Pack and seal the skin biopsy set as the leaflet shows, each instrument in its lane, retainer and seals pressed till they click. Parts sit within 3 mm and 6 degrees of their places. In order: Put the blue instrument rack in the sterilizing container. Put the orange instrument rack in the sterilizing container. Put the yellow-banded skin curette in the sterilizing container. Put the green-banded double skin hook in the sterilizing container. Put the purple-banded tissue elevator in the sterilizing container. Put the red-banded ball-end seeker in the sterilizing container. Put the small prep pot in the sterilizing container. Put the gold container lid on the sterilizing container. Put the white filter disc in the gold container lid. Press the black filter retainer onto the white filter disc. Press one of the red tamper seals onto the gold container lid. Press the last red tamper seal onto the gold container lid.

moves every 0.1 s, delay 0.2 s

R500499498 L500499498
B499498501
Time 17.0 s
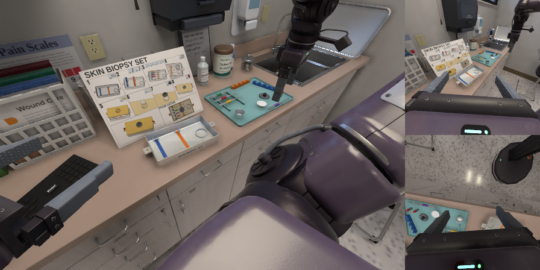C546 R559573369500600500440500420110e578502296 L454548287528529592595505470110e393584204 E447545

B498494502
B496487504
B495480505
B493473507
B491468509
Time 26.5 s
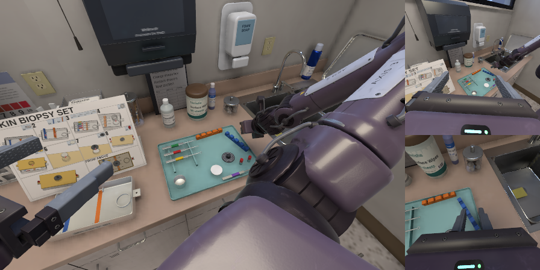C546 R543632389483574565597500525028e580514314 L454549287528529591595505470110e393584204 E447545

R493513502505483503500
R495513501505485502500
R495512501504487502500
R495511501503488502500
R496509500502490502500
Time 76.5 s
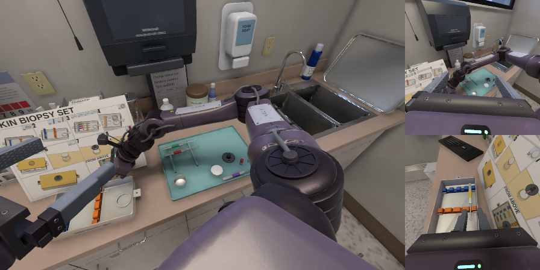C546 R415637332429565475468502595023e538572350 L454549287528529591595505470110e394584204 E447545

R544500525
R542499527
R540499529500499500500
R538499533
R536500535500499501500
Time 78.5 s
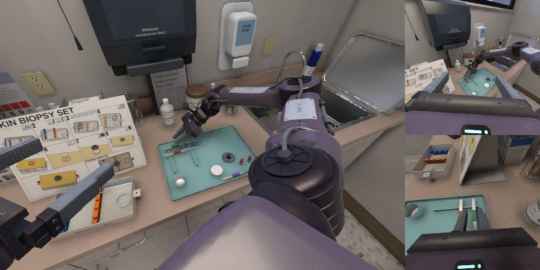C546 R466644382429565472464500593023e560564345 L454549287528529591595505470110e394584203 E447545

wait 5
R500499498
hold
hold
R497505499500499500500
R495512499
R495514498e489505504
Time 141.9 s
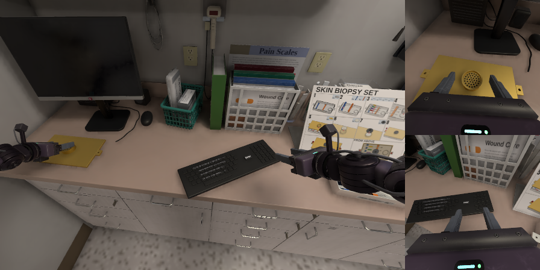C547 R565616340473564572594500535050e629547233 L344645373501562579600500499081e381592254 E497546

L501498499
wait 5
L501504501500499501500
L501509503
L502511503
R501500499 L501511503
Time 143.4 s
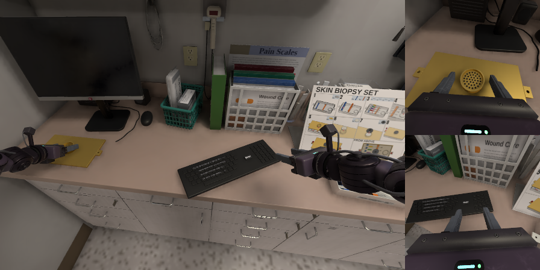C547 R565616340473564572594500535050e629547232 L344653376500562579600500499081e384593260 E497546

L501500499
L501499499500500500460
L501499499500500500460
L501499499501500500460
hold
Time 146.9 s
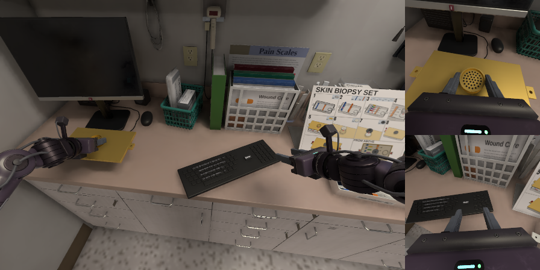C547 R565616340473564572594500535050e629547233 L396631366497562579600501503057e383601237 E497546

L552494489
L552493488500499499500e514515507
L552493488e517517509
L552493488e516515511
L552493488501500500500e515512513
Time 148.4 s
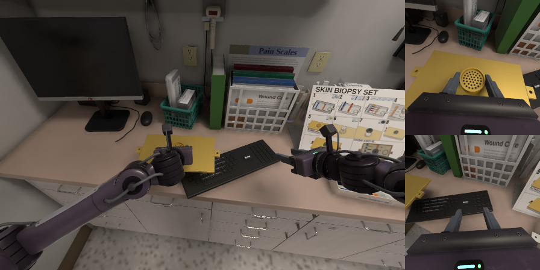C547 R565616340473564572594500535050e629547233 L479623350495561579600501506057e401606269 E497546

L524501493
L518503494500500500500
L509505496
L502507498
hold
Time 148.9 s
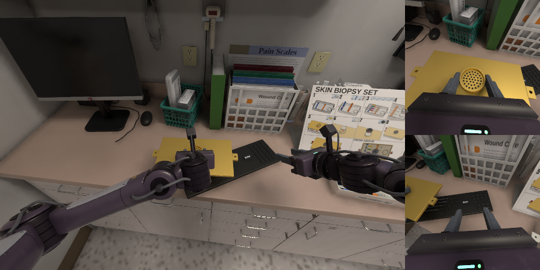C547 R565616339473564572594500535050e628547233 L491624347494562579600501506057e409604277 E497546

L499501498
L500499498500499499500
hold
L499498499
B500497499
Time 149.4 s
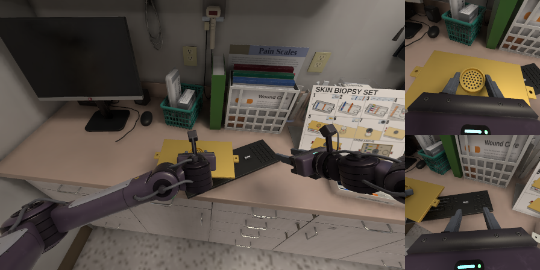C547 R565616340473564572594500535050e628547233 L491626347494562578600500507057e409604278 E497546

B499492498
B498485498
L502498498501500501500 B497479497
B497474495
B496469493
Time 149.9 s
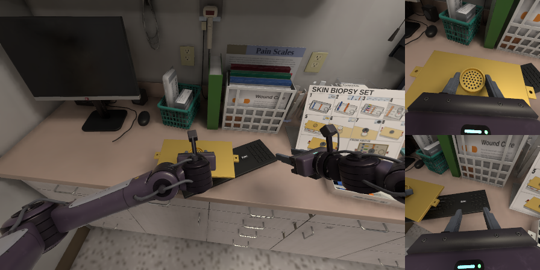C547 R566616339474564572594500535050e630547232 L492626347494562579600500507057e410603278 E497546

B495464493
B495459492
B495455491
B494451490
B493448490
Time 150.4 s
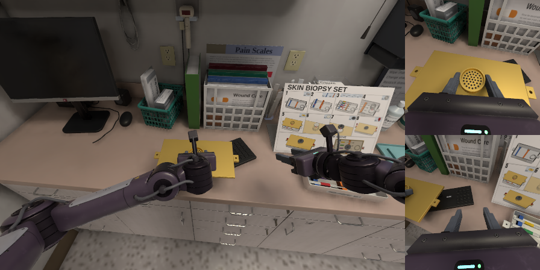C547 R565616339474564572594500535050e629547232 L492626347494561579600501507057e410603278 E497546

B493445490
B492443489
B492441488
B492440488
B492438488
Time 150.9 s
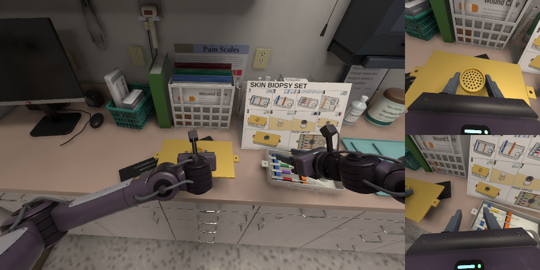C547 R565616339473564572594500535050e629547232 L491626347494561579600501507057e409603278 E497546

B492439488
B492440488
B492441489
B492442489
B493444489
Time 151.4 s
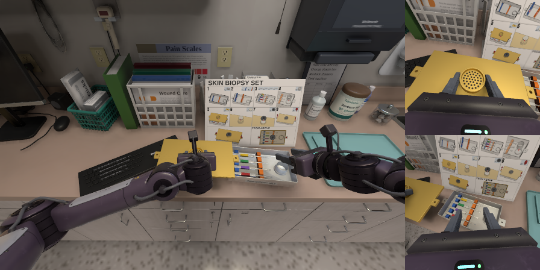C547 R565616339473564572594500535050e628547232 L491626347494561579600501507057e408603278 E497546

B493447489
B494450490
B494454491
B495458492
B495463493
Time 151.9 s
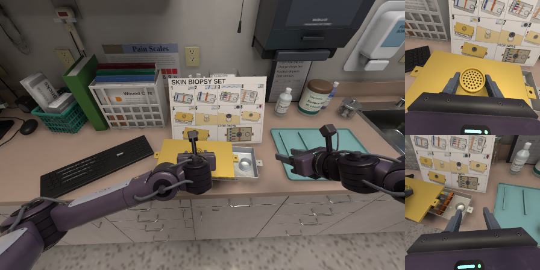C547 R565616339473564572594500535050e628547233 L491626347494561579600501507057e408603278 E497546

B496468494
B497473495
B498478496
B498484497
B498490498
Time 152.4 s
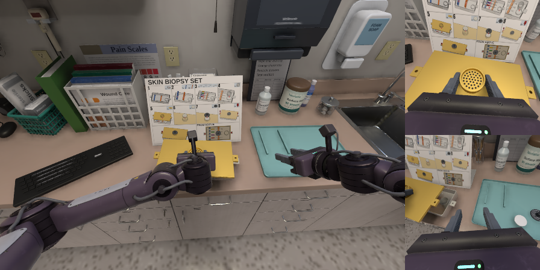C547 R564616340473564572594500535050e628547233 L491626347494561579600501507057e408603278 E497546

hold
hold
hold
hold
hold
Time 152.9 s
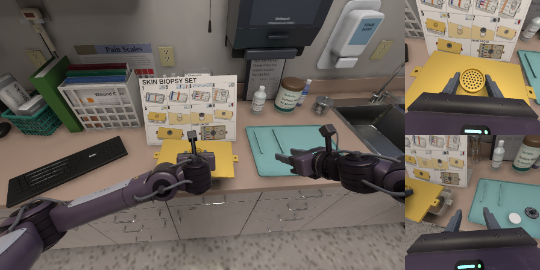C547 R565616340473564572594500535050e629547233 L491626347494561579600501507057e409603278 E497546

hold
hold
hold
hold
hold
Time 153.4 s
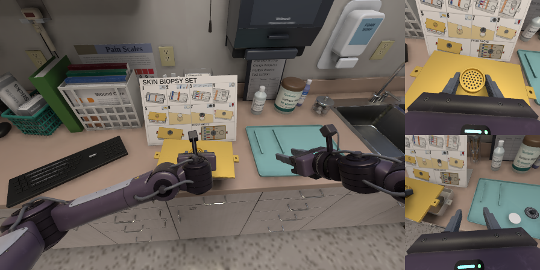C547 R565616339473564572594500535050e628547233 L491626347494561579600501507057e409603278 E497546

L499504507
L499511515
L498515518
L498517518500499499500
L498517515
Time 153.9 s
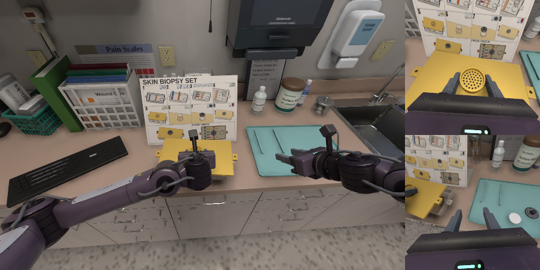C547 R565616340473564572594500535050e628547233 L491630353494561579600501507057e409602280 E497546

L498514511
L499510507
L499506505
L499502502
hold
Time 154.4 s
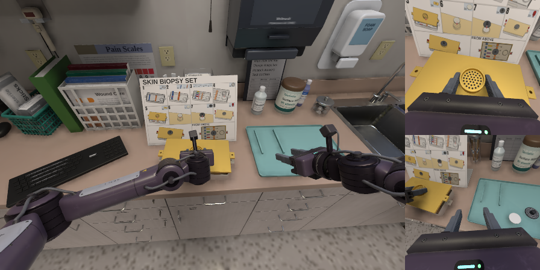C547 R565616339473564572594500535050e628547232 L491638360494562579600500508057e410600282 E497546

L499499498
hold
hold
L499498499
hold
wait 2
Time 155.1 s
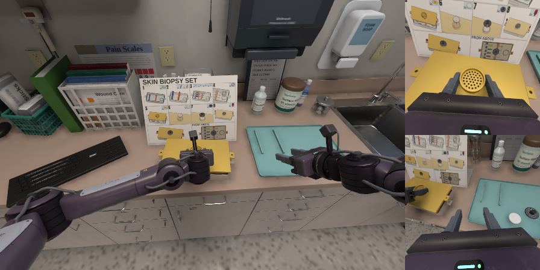C547 R565616339473564572594500535050e628547232 L491638360494562578600500508057e410600282 E497546

hold
L498499499
hold
L498499498
hold
hold
hold
L499499499
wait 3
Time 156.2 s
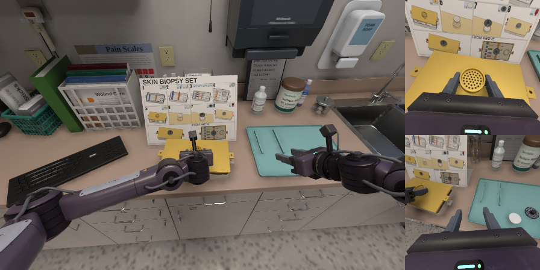C547 R565616339473564572594500535050e628547232 L490639360494562578600500508057e410600282 E497546

hold
L499500498
L499501497
L499503498500499500500
L499504499
L499504498
L499504498
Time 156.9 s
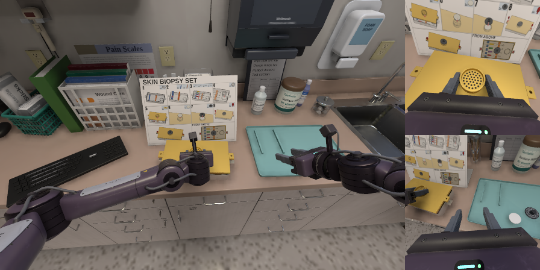C547 R565616339473564572594500535050e628547232 L490640359493562578600500509057e410600282 E497546

L499504499
L499503499
L500503499
L499504499
L499504498
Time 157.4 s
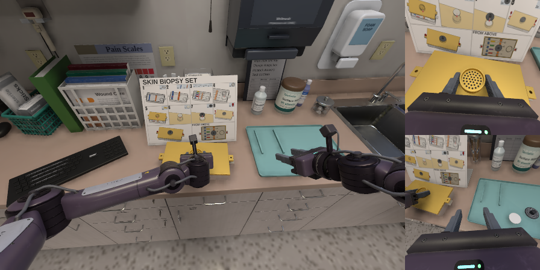C547 R565616339473564572594500535050e628547232 L490643359493562578600500509057e410599283 E497546

L499503498
hold
hold
L498500499500500500512
hold
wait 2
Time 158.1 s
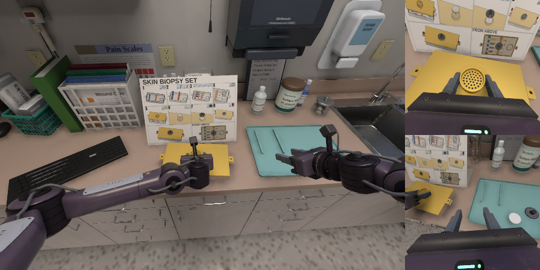C547 R565616339473564572594500535050e628547233 L490645360493562578600500508057e410599283 E497546

hold
hold
L500499498
hold
hold
hold
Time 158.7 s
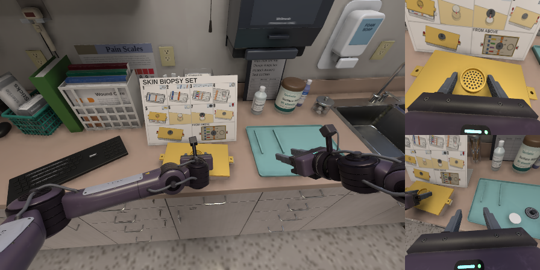C547 R565616340473564572594500535050e628547233 L490645359493562578600500509069e410599283 E497546

L499491499
L497481498
L486476494500502500500
R500500499500500500523 L473474489500504500500
R507503502500501500500 L461477485500505500500
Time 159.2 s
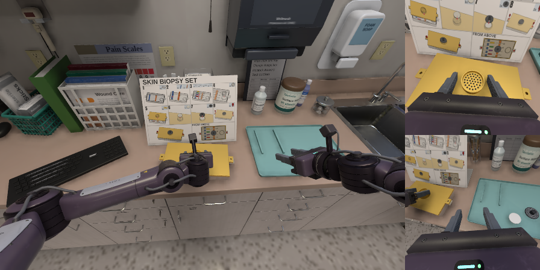C547 R565616339473564572594500535050e628547232 L488638358494562578600500507069e407600280 E497546

R515508506500502500500 L454482482500505500500
R525513511500503500500 L452485481499505500500e469509450
R533517515500504500500 L452485482499506500500e475510447
R539520517500505500500 L453486482500506500500e477501452
R541522518500505500500 L452486482500506500500e474488458
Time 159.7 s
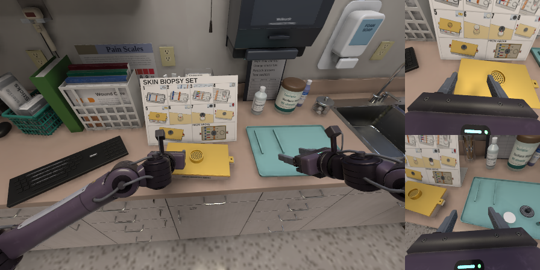C546 R576622345476564573595500530073e629548234 L465628349503563578600500497069e391604256 E497546

R540521518501505499500 L451487482499506500500e468471464
R536520516501505499500 L451487482499505500500
R528517512500504500500 L457488484499504500500
R522514509500503500500 L464490486500504500500
R518511507500503500500 L470492488500503500500
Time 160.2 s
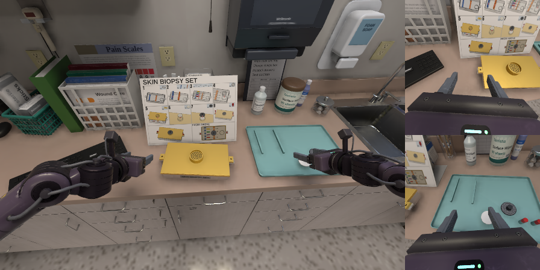C546 R596634355483564575597500522073e629551240 L440621339511564576599500486069e373584236 E497546

R512509505500502500500 L479493491500502500500
R509508503 L485494493500502500500
R507508503500501499500 L486496494500502500500
R506508502 L484496493500502500500
R503509500500501500500 L479494491500502500500
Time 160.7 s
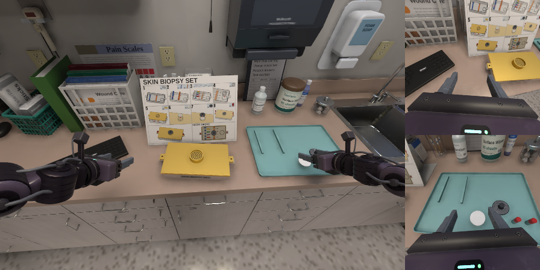C546 R603639358485564575598500519073e629554243 L429618335515564575598500481069e368544232 E497546

R501509498 L478493490500502500500
R499505498 L481494492
R500501499 L486496494500501500500
hold
L498499499
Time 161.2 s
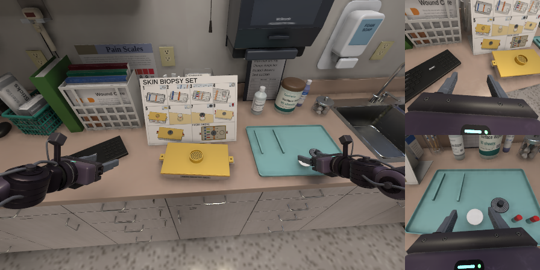C546 R604643358486564575598500518073e629556245 L419615331517564575598500478069e373524229 E497546

L499500499
hold
hold
hold
R498498499
hold
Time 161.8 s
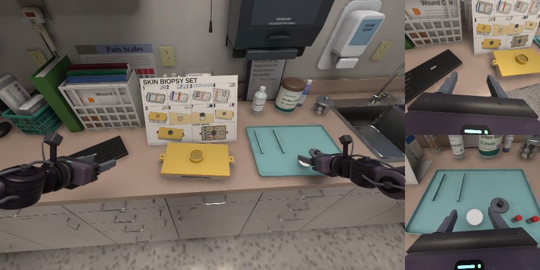C546 R604643358486564575598500518073e629556245 L419615331517564575598500478069e374524228 E497546

hold
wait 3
R502505499500501500500
R503510500
R502513501
R501513502
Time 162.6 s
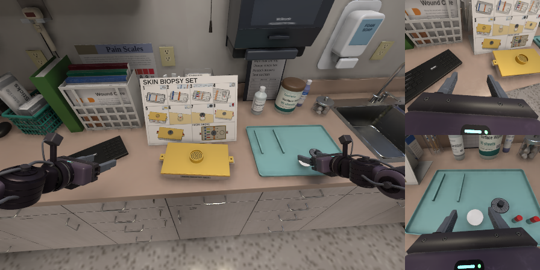C546 R605645359487565575598500517073e629557246 L419615331517564575598500478069e374524228 E497546

R500512502
R499510502
R499507501
R499505501
hold
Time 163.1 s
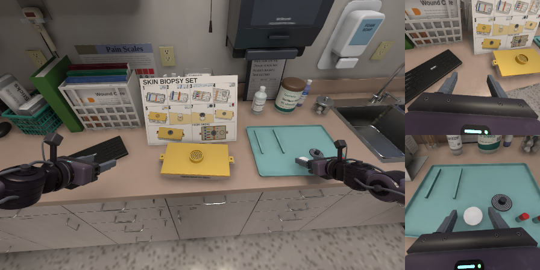C547 R605651360487565575598500517073e628560249 L419615331517564575598500478069e374524228 E497546

hold
R500499499501500500496
hold
hold
hold
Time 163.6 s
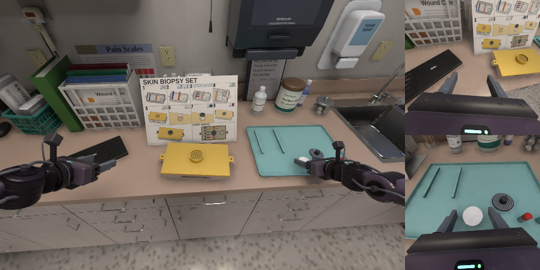C546 R605652361487564576598500517073e628561250 L419615331517564575598500478069e374524228 E497546

R499499499500500500496
hold
R499499499500500500496
hold
R500499499500500500496
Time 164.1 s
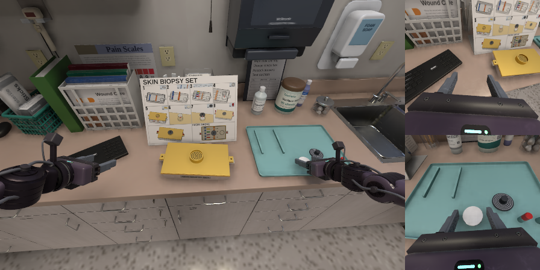C546 R605652361487564576598500517061e628561250 L419615331517564575598500478069e374524228 E497546

hold
R500499499500500500496
hold
R500499499500500500496
hold
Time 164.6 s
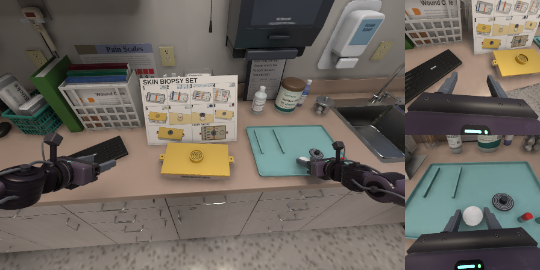C546 R605652361487564575598500518053e628561250 L419615331517564575598500478069e374524228 E497546

R499499499500500500496
hold
R499499499500500500496
hold
hold
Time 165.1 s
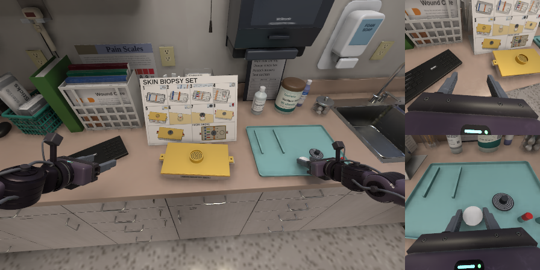C546 R605652361487564575598500517047e628561250 L419615331517564575598500478069e374524228 E497546

R500494499
R500488499
R500482499
R497478498
R488474499
R476473499500499500500
R463480500500498500500
